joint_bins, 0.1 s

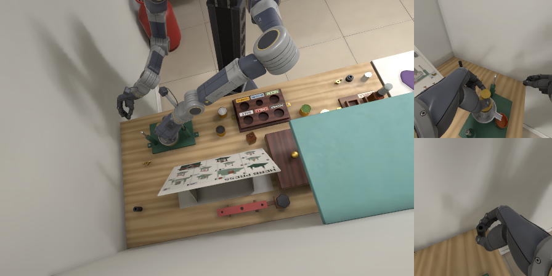R joints 40 18 -58 101 -36 -90 124, 531 -297 121, 69 -8 -72, -11 -99 0, 13, tips 15 30 124, 24 57 125, 6 59 125, -10 43 56, -22 42 51. L joints 17 104 -124 83 101 -8 63, 557 -71 195, -15 -59 -79, -97 26 0, 11, tips 15 -28 124, 16 -62 126, 6 -44 63, -10 -43 56, -22 -42 51. Torso joints 609. Base. Camera 755 345 999, -24 -24 -94, -33 93 -16

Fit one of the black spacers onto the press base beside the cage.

128 127 128 127 127 129 129 0 128 128 128 128 128 128 128 128 128 128 128 128 128 128 128 123 126 119 124 128 136 130 0 128 128 128 128 128 128 128 128 128 128 128 128 128 128 128 129 128 128 128
